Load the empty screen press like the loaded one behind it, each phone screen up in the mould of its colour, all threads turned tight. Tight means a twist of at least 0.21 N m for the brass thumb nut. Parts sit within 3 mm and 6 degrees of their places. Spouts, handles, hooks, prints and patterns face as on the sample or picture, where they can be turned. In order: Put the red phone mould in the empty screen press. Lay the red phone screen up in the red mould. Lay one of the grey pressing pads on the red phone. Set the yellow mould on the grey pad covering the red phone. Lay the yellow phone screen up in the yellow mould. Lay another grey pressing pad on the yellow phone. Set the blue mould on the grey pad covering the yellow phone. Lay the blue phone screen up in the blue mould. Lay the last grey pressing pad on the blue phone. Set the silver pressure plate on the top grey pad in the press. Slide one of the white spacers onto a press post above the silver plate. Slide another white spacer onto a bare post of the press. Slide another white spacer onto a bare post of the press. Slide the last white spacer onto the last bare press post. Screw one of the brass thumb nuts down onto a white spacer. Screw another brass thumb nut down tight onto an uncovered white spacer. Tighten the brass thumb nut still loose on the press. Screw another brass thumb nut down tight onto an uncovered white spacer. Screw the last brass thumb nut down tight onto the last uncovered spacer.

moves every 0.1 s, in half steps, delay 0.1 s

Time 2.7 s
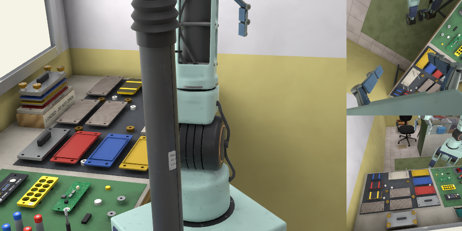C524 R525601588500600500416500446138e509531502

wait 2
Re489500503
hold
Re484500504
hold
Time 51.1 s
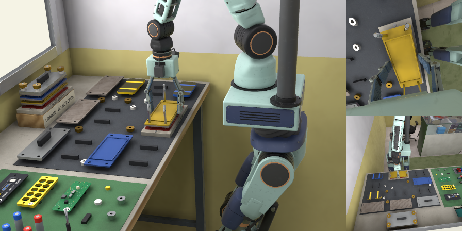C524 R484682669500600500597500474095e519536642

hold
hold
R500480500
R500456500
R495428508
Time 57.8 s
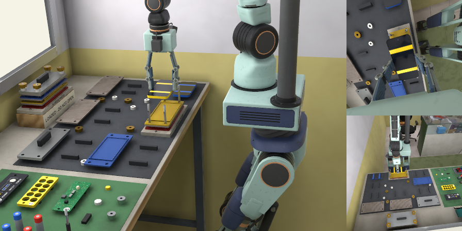C524 R484660668500600500597500474069e542529645

hold
hold
hold
R501518502
R501538502
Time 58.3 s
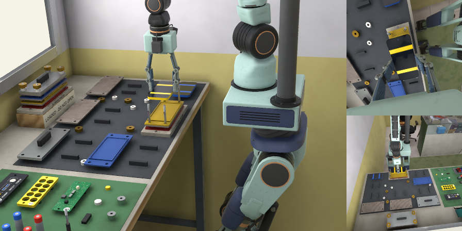C524 R484661668500600500597500474069e542529645

R500556500
R498562501
R501556502
R500540500
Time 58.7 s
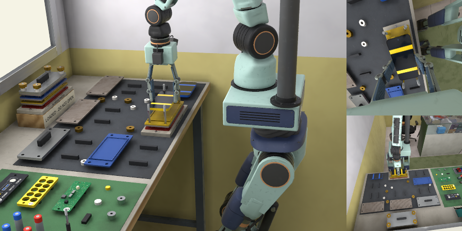C524 R484670668501600500597499474069e529532641

R502524499
R500514500
R500508500
R500504500
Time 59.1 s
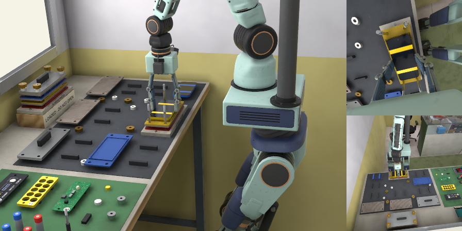C524 R484679668501600500597500474069e522535641

R500502500
hold
hold
R500500500500500500512
hold
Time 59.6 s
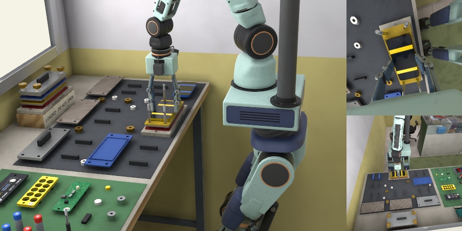C524 R484680668500600500597500474069e522535641

hold
hold
hold
hold
R498478501e521492492
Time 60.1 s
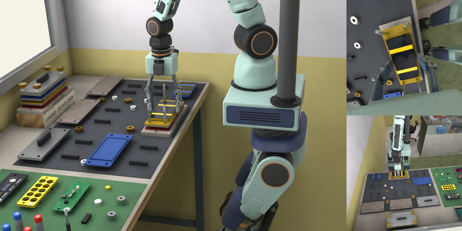C524 R484680668500600500597500474081e522535641

R492454502e542484493
R475434506e548482498
R455430514500500500500
R426450522
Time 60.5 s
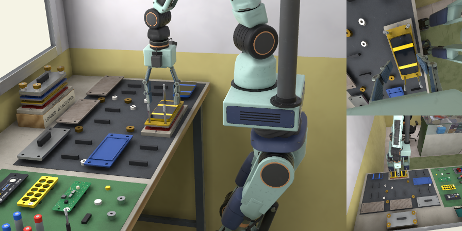C524 R481671668500600500597500474082e529532641

R406482527500500500513
R398510530
R398522530
R398524530e408552495
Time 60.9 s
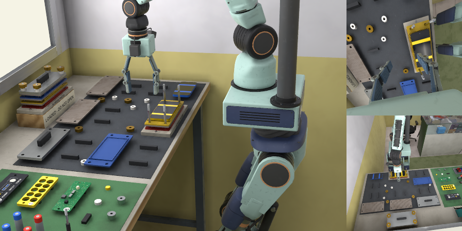C524 R462665674500600500597500474089e518537640

R398526530
R400526529501500502500
R401526530
R399526531
